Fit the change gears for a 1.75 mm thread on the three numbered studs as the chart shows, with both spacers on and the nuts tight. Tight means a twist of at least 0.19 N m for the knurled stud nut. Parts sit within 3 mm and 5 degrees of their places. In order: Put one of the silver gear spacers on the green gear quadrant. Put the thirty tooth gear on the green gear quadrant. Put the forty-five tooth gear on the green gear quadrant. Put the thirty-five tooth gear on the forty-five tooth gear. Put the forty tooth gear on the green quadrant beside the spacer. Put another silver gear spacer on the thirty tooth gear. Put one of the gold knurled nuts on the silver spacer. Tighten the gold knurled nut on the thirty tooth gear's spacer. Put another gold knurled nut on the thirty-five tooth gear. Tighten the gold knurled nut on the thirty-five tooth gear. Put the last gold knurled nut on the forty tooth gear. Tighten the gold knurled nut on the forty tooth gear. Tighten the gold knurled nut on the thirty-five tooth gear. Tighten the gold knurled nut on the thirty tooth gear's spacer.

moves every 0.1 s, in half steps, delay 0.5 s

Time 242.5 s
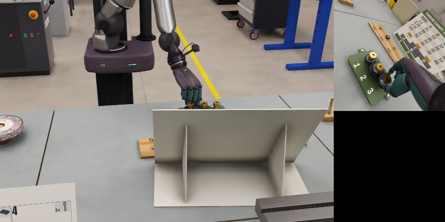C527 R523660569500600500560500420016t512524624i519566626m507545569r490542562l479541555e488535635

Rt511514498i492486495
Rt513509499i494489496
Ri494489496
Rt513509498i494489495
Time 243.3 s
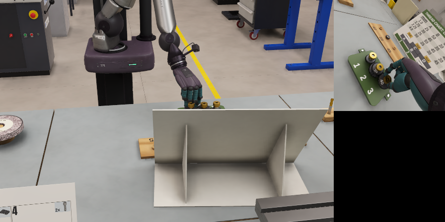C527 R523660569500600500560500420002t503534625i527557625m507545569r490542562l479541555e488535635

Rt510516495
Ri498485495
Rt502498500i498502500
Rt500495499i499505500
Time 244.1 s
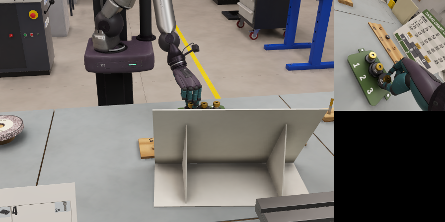C527 R523660569500600500560500420010t516528625i516562625m507545569r490542562l479541555e488535635

Rt490508500i509492500
Rt500510500i502490499
Rt508513499i494487497
Rt512515498i492485495
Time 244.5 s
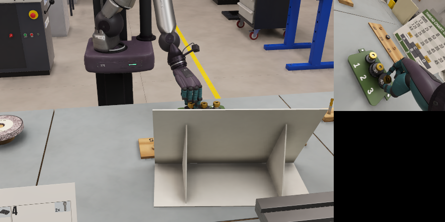C527 R523660569500600500560500420016t509525624i522566626m507545569r490542562l479541555e488535635

Rt513509499i494489496
Ri494489496
Rt513509498i494489495
Rt512510497i493488495
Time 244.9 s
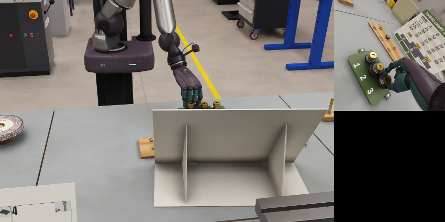C527 R523660569500600500560500420002t501534624i530557625m507545569r490542562l479541555e488535635

Rt512512496i494487494
Rt512513495i494487494
Rt512514495
Ri497486494
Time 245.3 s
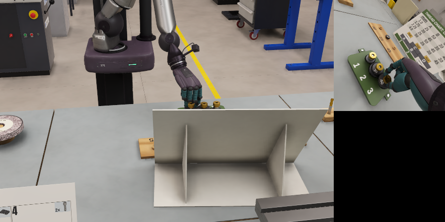C527 R523660569500600500560500420003t505533625i527558626m507545569r490542562l479541555e488535635

Rt508516495
Rt502499500i497501500
Rt500496500i498504500
Rt500496500i499505500
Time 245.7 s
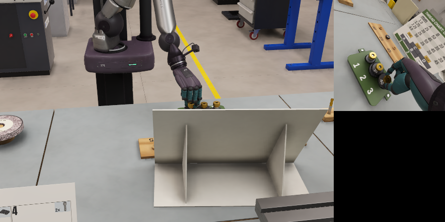C527 R523660569500600500560500420009t510529625i520561626m507545569r490542562l479541555e488535635

Rt496498500i504503500
Rt490501500i510500500
Rt486505500i514495500
Rt487507500i512493500
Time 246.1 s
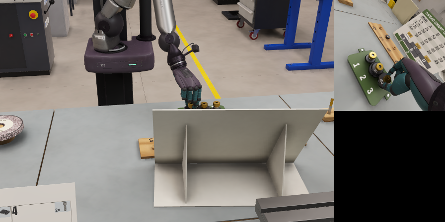C527 R523660569500600500560500420011t515527625i516563626m507545569r490542562l479541555e488535635

Rt496509499i505491499
Rt505512499i497488498
Rt511515498i492485496
Rt513509499
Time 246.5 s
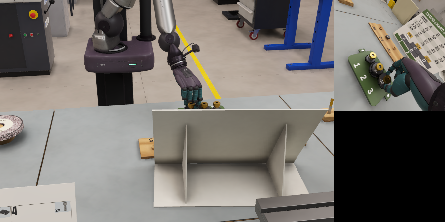C527 R523660569500600500560500420015t508525625i522566626m507545569r490542562l479541555e488535635

hold
Rt513509498i494489495
Rt512510497i493489494
Rt512511496
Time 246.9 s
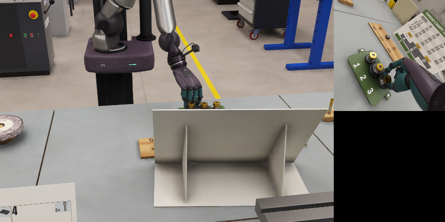C527 R523660569500600500560500420001t502534624i530557625m507545569r490542562l479541555e488535635

Rt512513496i493487494
Rt512514495
Rt511515495i495486494
Ri498485495
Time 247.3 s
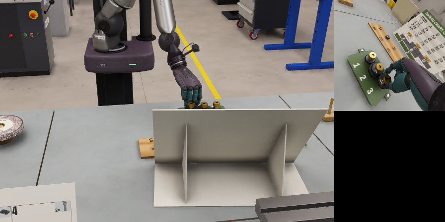C527 R523660569500600500560500420004t505532625i527558626m507545569r490542562l479541555e488535635

Rt503500500i497501500
Rt501497500i499503500
Rt500495500i499505500
Rt498497499i502503499
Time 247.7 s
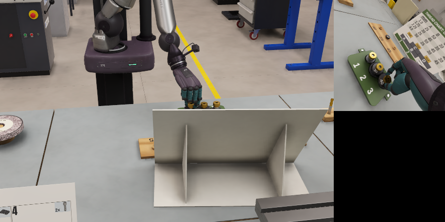C527 R523660569500600500560500420009t511529625i520561626m507545569r490542562l479541555e488535635

Rt492499500i507501500
Rt487504500i512497500
Rt486507500i513494500
Rt492509500i508492500
